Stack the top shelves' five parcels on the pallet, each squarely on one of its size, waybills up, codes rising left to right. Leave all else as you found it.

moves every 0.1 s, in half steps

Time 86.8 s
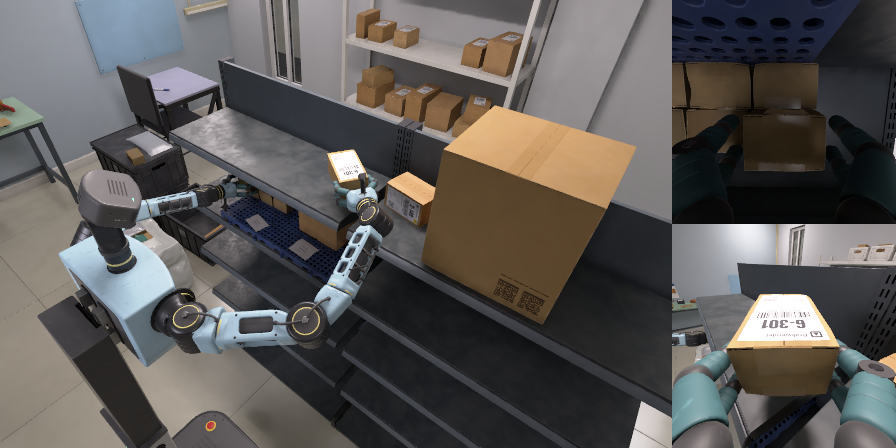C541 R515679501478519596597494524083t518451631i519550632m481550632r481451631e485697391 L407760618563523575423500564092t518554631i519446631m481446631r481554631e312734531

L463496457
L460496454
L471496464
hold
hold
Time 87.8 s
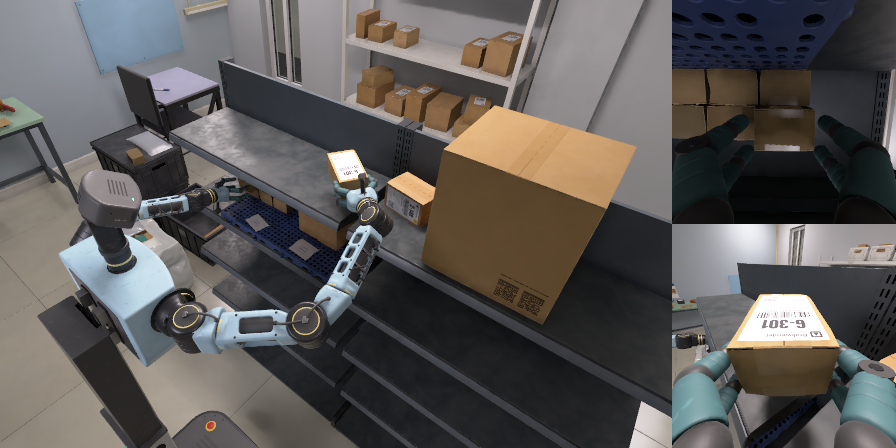C541 R514679501478519596597494524083t518451631i519550632m481550632r481451631e485697390 L401759611563522575423500564068t518541631i519457631m481460631r481541631e303733529

Lt500489500i500511500m500505500r500495500
Lt500495500i500505500m500505500r500495500
Lt500496500i500505500m500504500r500496500
hold
Lt500494499i500509499m500509499r500491499
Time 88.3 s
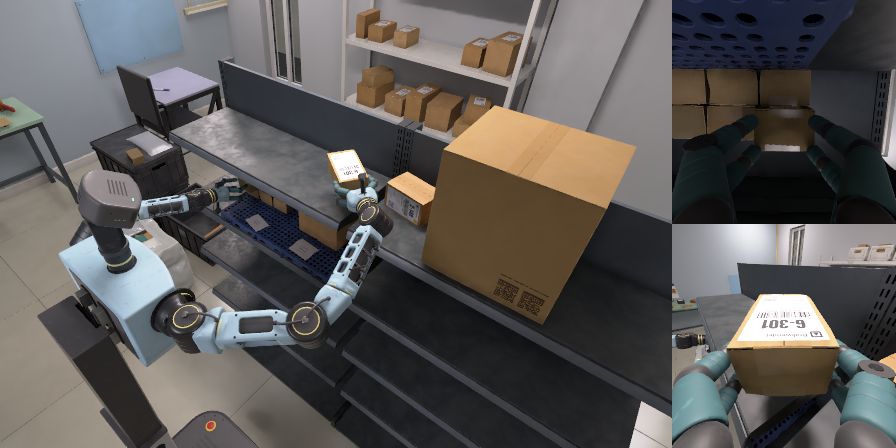C541 R514679501478519596597494524083t518451631i519550632m481550632r481451631e485697391 L401759611563523575423500564051t518533631i519466631m481467631r481534631e303733529

L497498499t500497500i500503500m500503500r500497500
L506498509t500501500i500501500m500500501r500500501
L514498520m500497500r500503500
L525498531t500502500m500498500r500502500
L529498536
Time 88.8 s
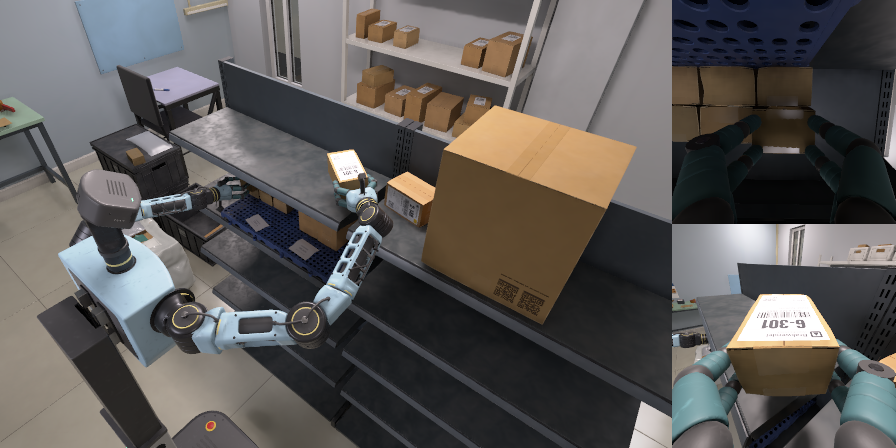C541 R514679501478519596597494524083t518451631i519550632m481550632r481451631e485697391 L403759614563522575423500564047t518532631i519469631m481468631r481532631e307734530

L529498534
L525498529
L516496519
hold
hold
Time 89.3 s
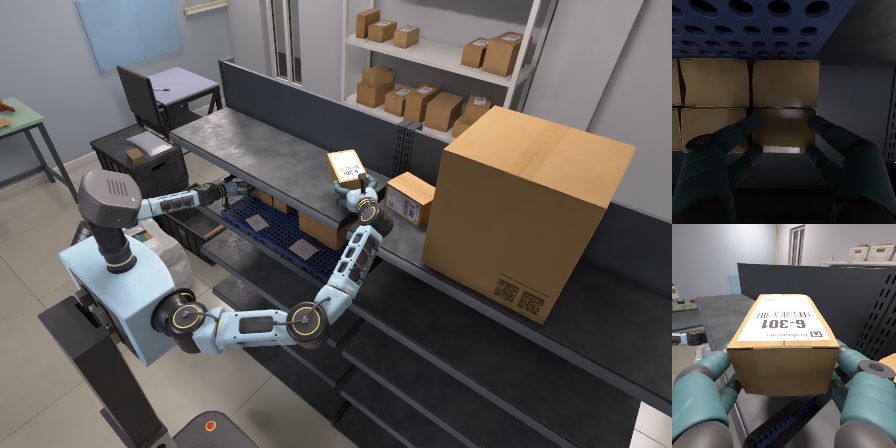C541 R514679501478519596597494524083t518451631i519550632m481550632r481451631e485697390 L409759620563522575424500564047t519532631i519469631m481468631r481532631e314734532

hold
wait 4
L495500498
hold
hold
hold
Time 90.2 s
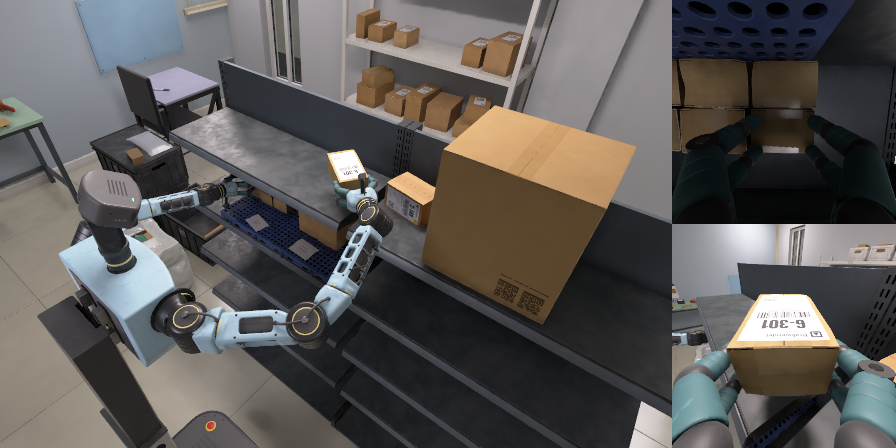C541 R514679501478519596597494524083t518451631i519550632m481550632r481451631e485697390 L408759620563522575423500564047t519532631i519469631m481468631r481532631e314734532

hold
R459498489500498494500 L476494473499500498500
R420500478499494486500 L451486447500502494500t500506500i500494500m500494500r500506500
R382500468496492480500 L425472427497508486500t500518500i500482500m500482500r500518500
R361498461495490476500 L412456421495514476500t500529500i500471500m500471500r500529500
R354498459495488476500 L413446427491520467500t500528500i500470500m500470500r500529500
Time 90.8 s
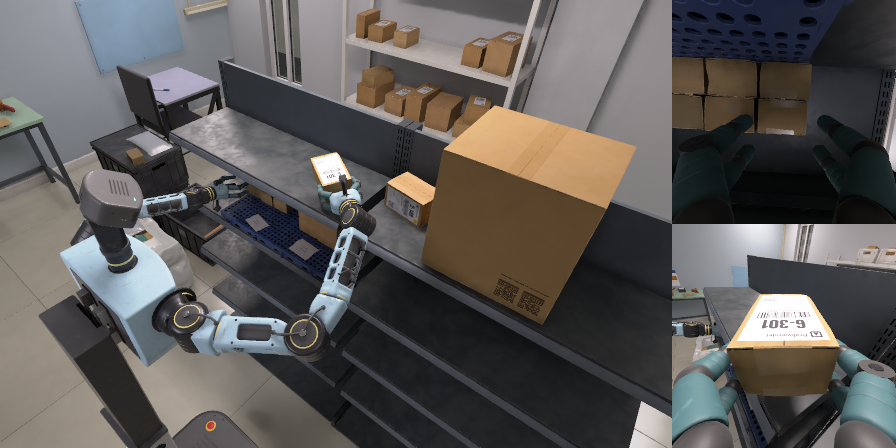C541 R500680498477523594595486527083t518451631i519550632m481550632r481451631e484698381 L399756611566520572425506566076t518547632i519455632m481455632r481545632e300732528

R356500463495486476500 L418442436489524461500t500519499i500479499
R359504466495486476500 L426440444488526460500m500489499
R363506469495486476500e488490464 L427440447486528460500
R361512470496486478500 L427440447484528461500
R360520472494486481500 L423438447483530464500
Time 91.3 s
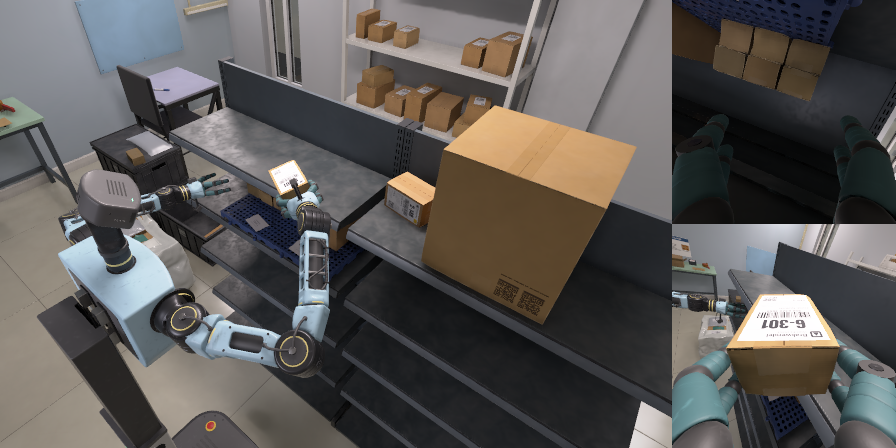C541 R474681492474531592590472534083t518451631i519550632m481550632r481451631e481697371 L386745600580508560441529575112t518566631i519435631m481434631r481566631e282732516

R364540483491488484500 L418436445481530464500e448500441
R376560496487490490500 L413434444478532468500e451492442
R394584515485494495500 L406432443476532473500e449478443
R414600528484498502500 L400428443474534478500
R431614538481502507500 L394426441473534485500
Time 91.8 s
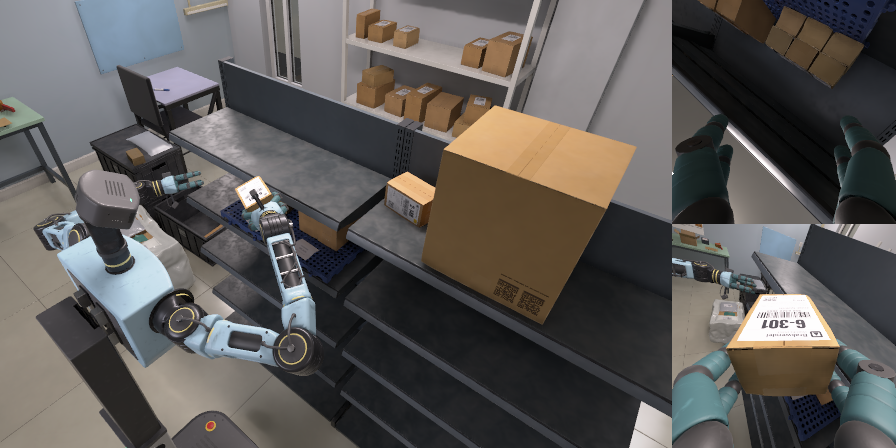C541 R446694492472541587585468542083t518451631i519550632m481550632r481451631e481696374 L367731587592496539468553579112t518566631i519434631m481434631r481566631e271729504

R446620543480504510500 L392422440475536491500e465476450
R453624545481506512500 L389420439476534499500e474492452
R456624546481506512500 L389420439478532504500e487510462
R457624548481508512500 L396414438477528512500e496518474
R461624548482512514500 L405406439475524514500e499510487
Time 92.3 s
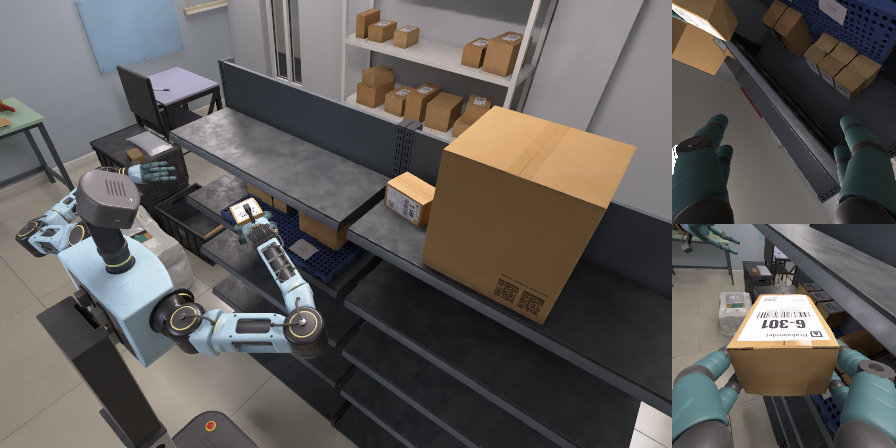C541 R436720502471550582588481543083t518451631i519550632m481550632r481451631e484698388 L345715575598501518486567573112t518566631i519434631m481434631r481566631e266727494

R471624546486520514500 L424394440474518517500e500498500
R485618543491528516500 L441384440475512519500e501488513
R504592533500536515500 L467372440476504520500e497470520
R523564519508542514500 L487366441478498522500e503466535
R540532508514546509500 L502372445480494519500e506462541
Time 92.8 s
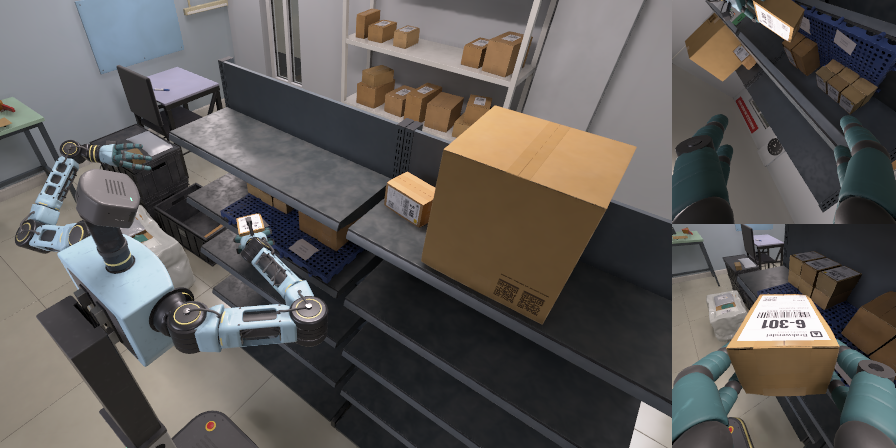C541 R433742511482552583596493526083t518451631i519550632m481550632r481451631e485708400 L334692564598517510481577561112t518566631i519434631m481434631r481566631e265724496

R551512499518548508500 L507388452483492516500
R555502497521548504500 L506426467489494511500
R557498497521546504500
R555498497522546502500e486566493
R555496497522546500500e481576495
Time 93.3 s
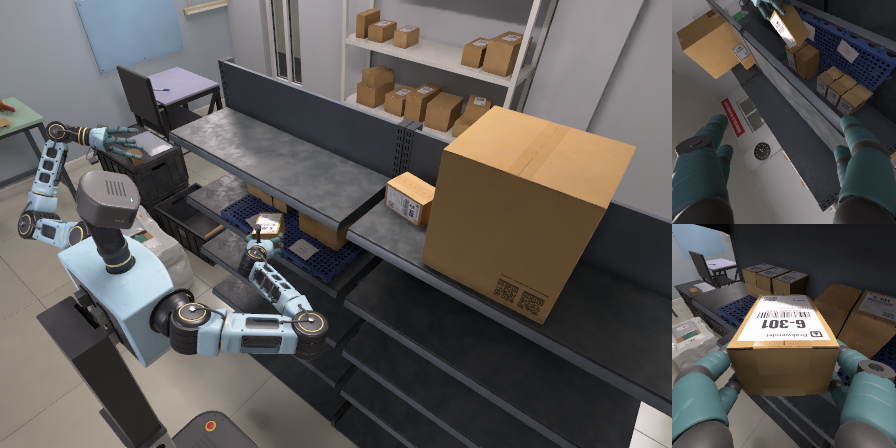C541 R444743511508541591600496493083t518451631i519550632m481550632r481451631e484719398 L335678558596526512472579554112t518566631i519434631m481434631r481566631e266719501

R556498495523548497500e474586500
R558498494523548497500e467588504 L500498496
R558498494523548497500e462590507
R559498496522546496500e455590512
R557498497521546494500e448590515
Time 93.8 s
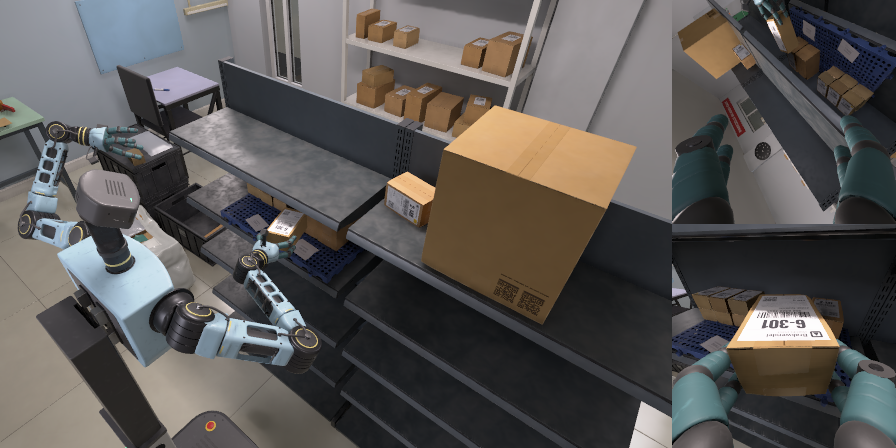C541 R456742511538527589592498461083t518451631i519550632m481550632r481451631e477736399 L335678559596525512472579555112t518566631i519434631m481434631r481566631e266719501

R557500497520546492500e443586519
R552500496519544493500e443576519
R545500495516538491500e447562519
R530500494510526494500e462540513
hold
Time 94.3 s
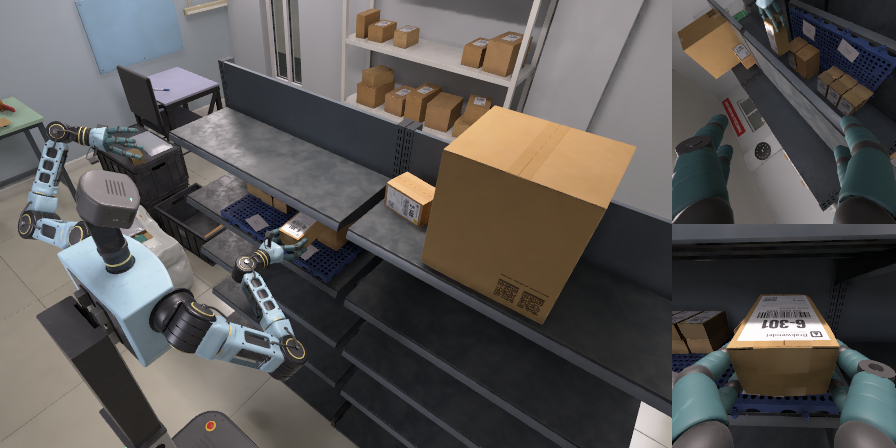C541 R466742511562515577578500437083t518451631i519550632m481550632r481451631e467751402 L335678559596525512472579555112t518566631i519434631m481434631r481566631e266719501

R507500495
hold
hold
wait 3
R503500497 L501498493
R506500498
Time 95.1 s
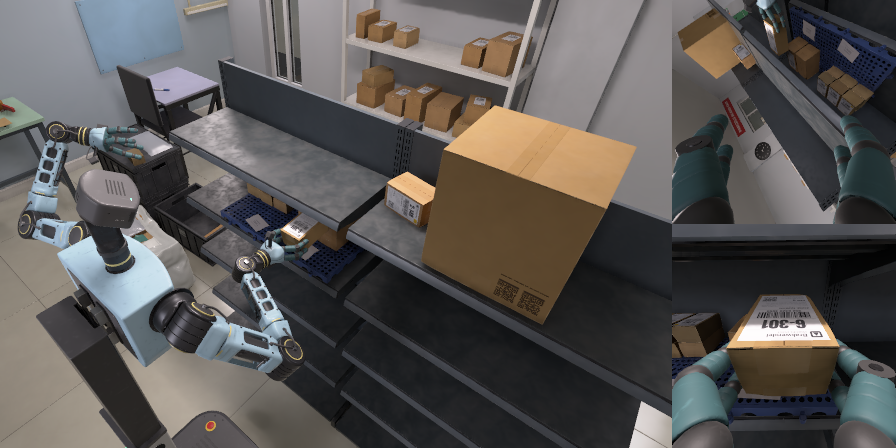C541 R467742511564514576577500436083t518451631i519550632m481550632r481451631e466752403 L335678559596525512472579555112t518566631i519434631m481434631r481566631e266719501

hold
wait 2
L500498496
R500498496
R504498499
R524498523e486514514
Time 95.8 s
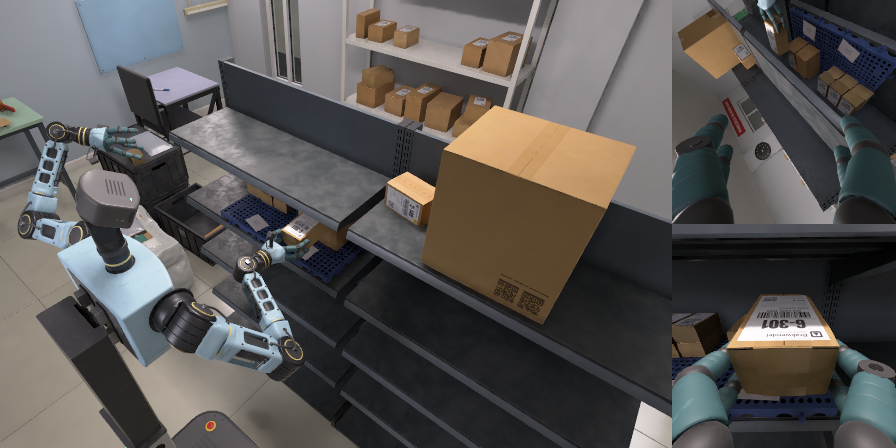C541 R468743511564514576577500436083t518451631i519550632m481550632r481451631e466751402 L335678558596525512472579555112t518566631i519434631m481434631r481566631e266719501

R549500553e469526530
R573500581e455532550
R587500594e465514564
R591502597e481492570
R588500596e494474576
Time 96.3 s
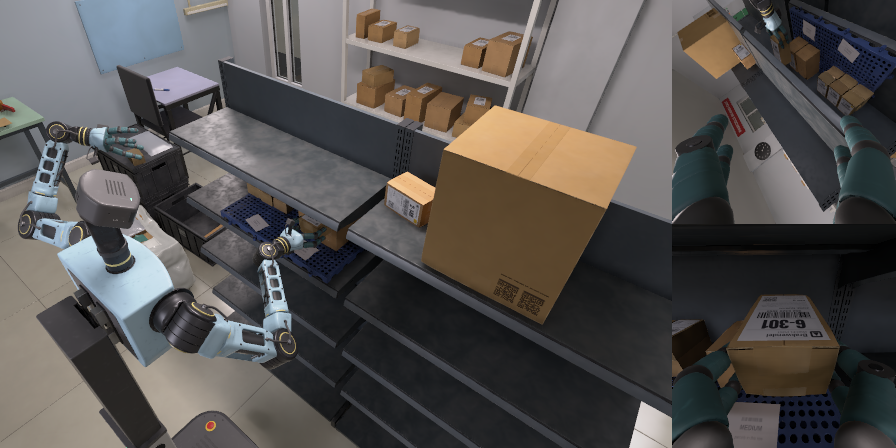C541 R483743529564514576576500435083t518451631i519550632m481550632r481451631e460755412 L335678559596525512472579555112t518566631i519434631m481434631r481566631e266719501

R583498589e498464576
R577496584500500500500e498460576
R562498568495500504500
R545498553490498508500
R531502535487498512500
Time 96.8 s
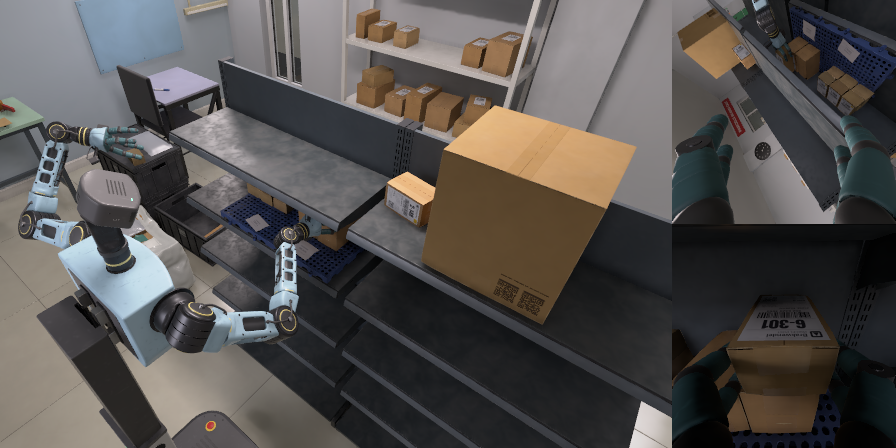C541 R496744544564517575576500435083t518451631i519550632m481550632r481451631e460747426 L335678558596525512472579555112t518566631i519434631m481434631r481566631e266719501

R522508522486500512500t500513500i500480500m500480500r500519500
R513508510t500505501i500493501m500492501r500507501
Rt500499500i500501500m500501500r500499500
R501500497498500501500t500497500i500503500m500503500r500497500
Rt500496500i500505500m500505500r500496500
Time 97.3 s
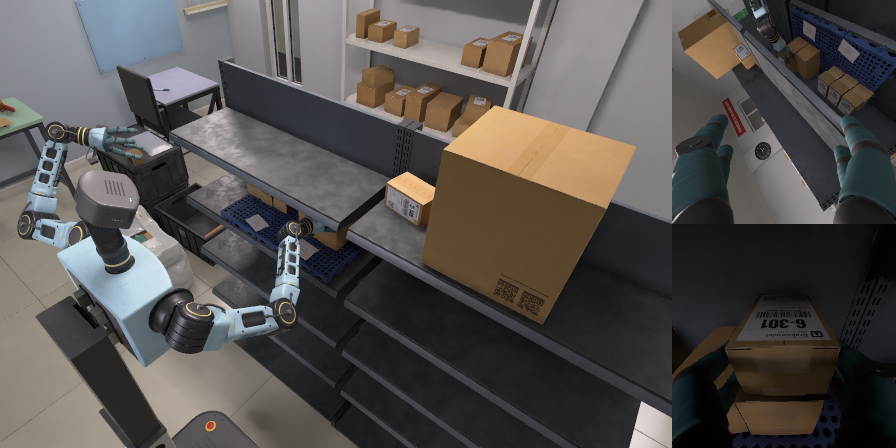C541 R499745547562526574576500436088t518448631i519553631m481553631r481448631e460744431 L335678558596525512472579555112t518566631i519434631m481434631r481566631e266719501

Rt500490500i500510500m500510500r500490500
R501500497i500510500
Rt500494500i500505500m500504500r500494500
Rt500499500
Ri500498500
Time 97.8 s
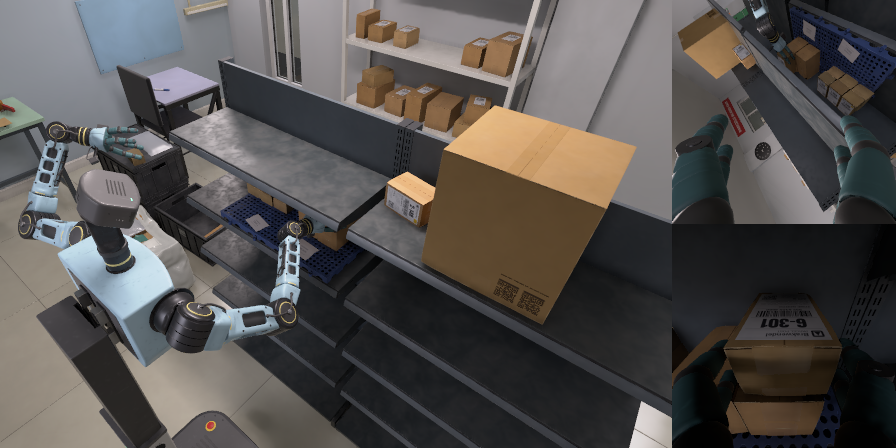C541 R499745547562526574576500436106t518439631i519561632m481560632r481440631e460744431 L335678558596525512472579555112t518566631i519434631m481434631r481566631e266719501

hold
hold
R477498470 L512488508499496487500
R454496443e508528456 L521480520500494472500
R428500421502500499500e505542438 L530470531500490461500
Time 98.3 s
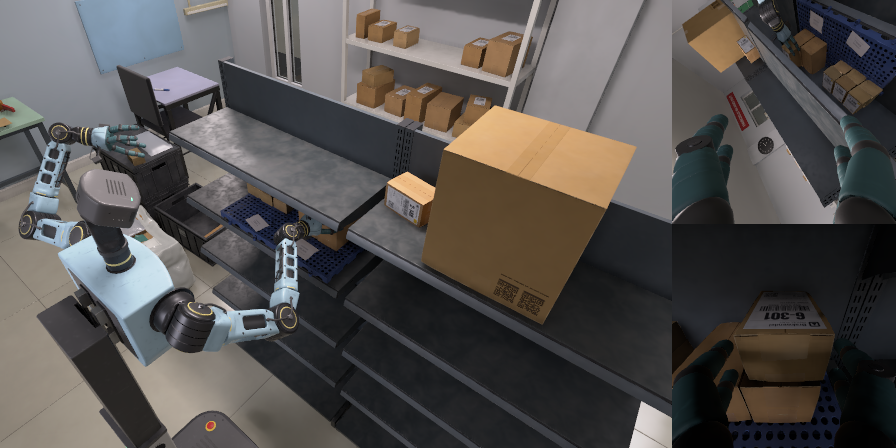C541 R496745544562526574577500436104t518440631i519560632m481560632r481440631e461746428 L337676560597520513476581554112t518566631i519434631m481434631r481566631e266720501

R411506417504502500500e496546437 L533466534501488454500
R395516421508502499500e480552445 L536464537500488452500
R384526426510504498500e469554450 L538466541501488450500
R381530425511502496500e452562446 L539466543501490450500
R385530417511500496500e442564437 L539466543501490450500
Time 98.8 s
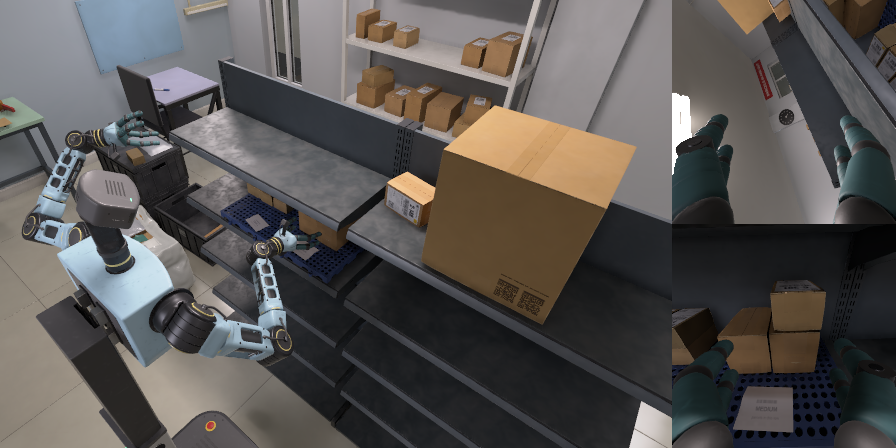C541 R475748529563521574576502435104t518440631i519560632m481560632r481440631e457756416 L344669568597488520500585553112t518566631i519434631m481434631r481566631e268723502

R388522409509496496500e448558428 L539466543501490450500
R394512402508494499500e462542427 L539464545500490451500
R403496409501492502500e474526441 L536466552496490452500
R417488423494492507500e482516460 L533470562490492452500
R446486451 L528476571480494456500
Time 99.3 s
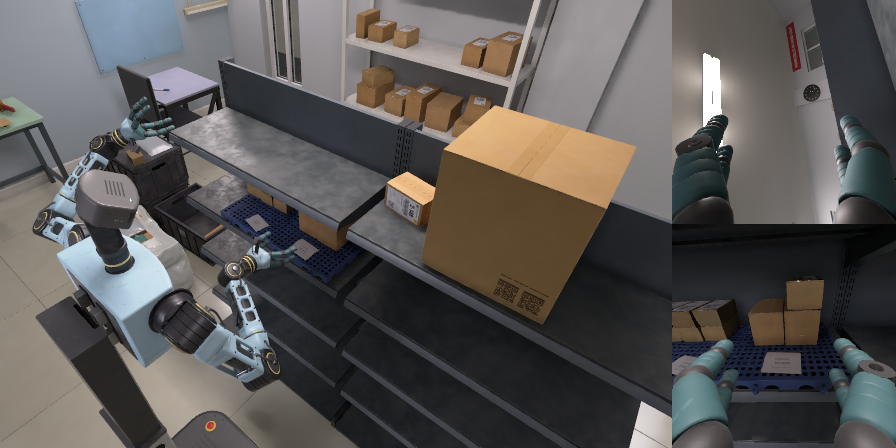C541 R452750510559520578579504439104t518440631i519560632m481560632r481440631e449765402 L352661581585454526528581552112t518566631i519434631m481434631r481566631e272725508

R472492474 L521482580475496458500
L516486584468500463500
R498498494 L512488584466504464500
L515490580463506467500
L521490574460506471500
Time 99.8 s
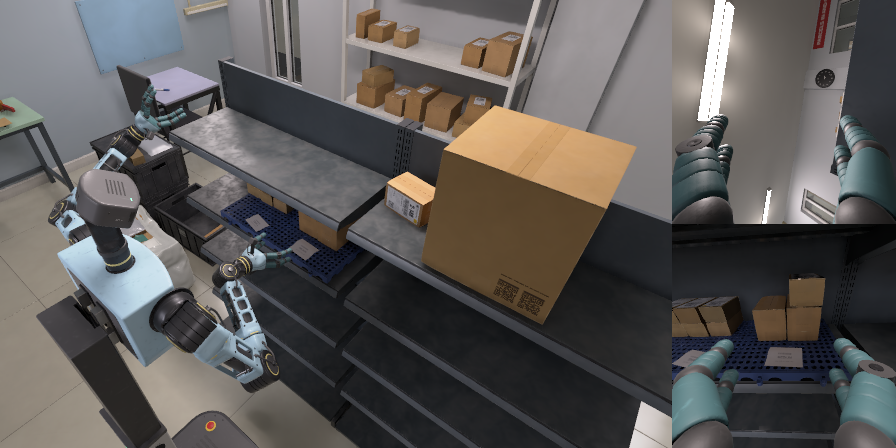C541 R450749509559521578579504439104t518440631i519560632m481560632r481440631e449765401 L355658599571441537550580532112t518566631i519434631m481434631r481566631e280724517

L535488561457506474500
L551486546457506478500
L572484529455506484500
L589484512452504489500
L601482494450502494500
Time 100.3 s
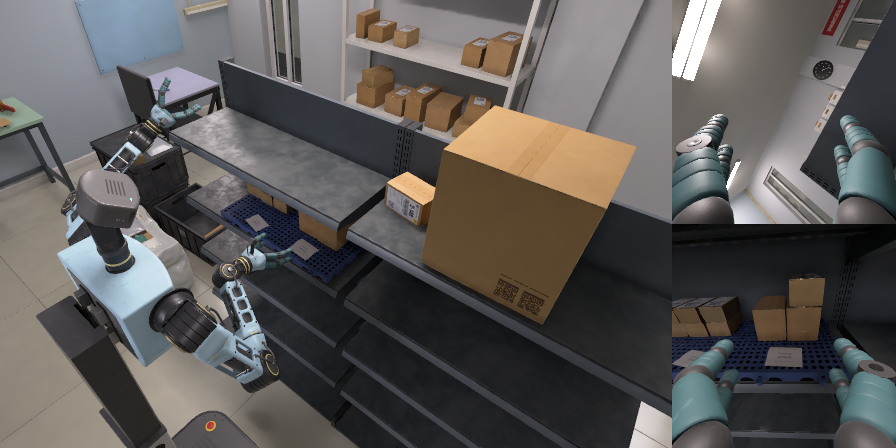C541 R450749509559521578579504439104t518440631i519560632m481560632r481440631e448765401 L367656608565446553561579505112t518566631i519434631m481434631r481566631e288721525

L605482482449500497500
L598480471449500501500
L586482468451502507500
L565484463451502513500
L543486463454504519500
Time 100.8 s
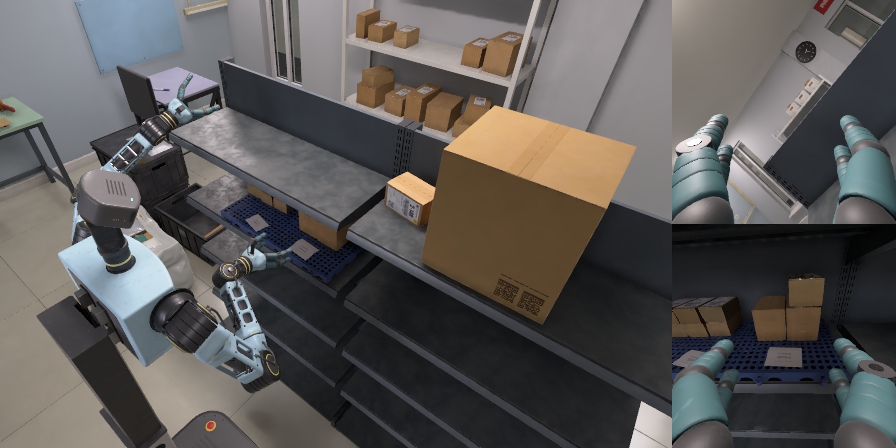C541 R450749508559521578579504439104t518440631i519560632m481560632r481440631e448765401 L385653604566469568559577477112t518566631i519434631m481434631r481566631e295714531

L521488461457506526500
L504488462461508531500
L491490462464512534500
L485490463467514535500
L483490464469514536500
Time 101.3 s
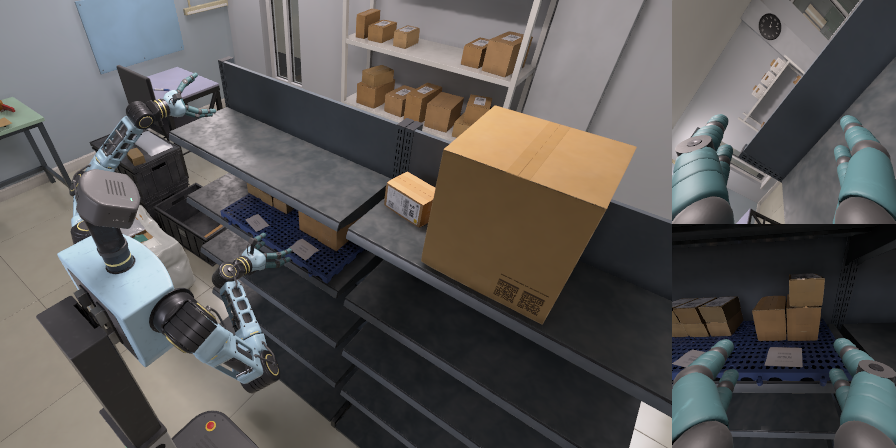C541 R450749508559521578579504439104t518440631i519560632m481560632r481440631e448765401 L385652598574503568540579453112t518566631i519434631m481434631r481566631e297705533

L481490464469514536500
L481490464470514538500
L481490464470514538500
L481492464471512540500
L482492466471512540500
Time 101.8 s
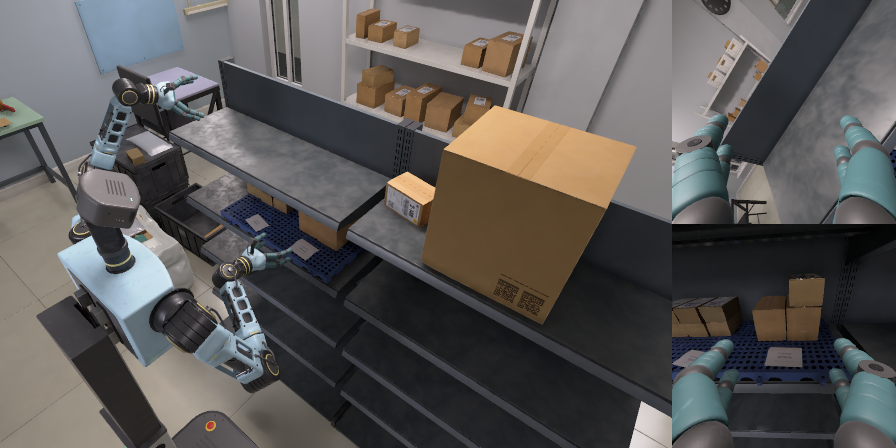C541 R450749508559521578579504439104t518440631i519560632m481560632r481440631e448765401 L381651591575536556514574434112t518566631i519434631m481434631r481566631e305696535

L482492466473512539500
L482490466473512539500
L483492468476512538500
L484492472481510533500
L489494478487506522500
